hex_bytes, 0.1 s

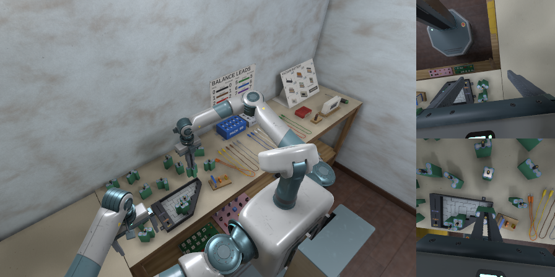R -135 913 820, 0 100 0, 80 0 60, 11. L -298 837 380, 0 100 0, -80 0 -60, 128. Base. Camera 1093, -3 66 75, 100 5 0

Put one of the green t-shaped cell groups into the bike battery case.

8017FF833800800800FFF800800800800800800000800800800
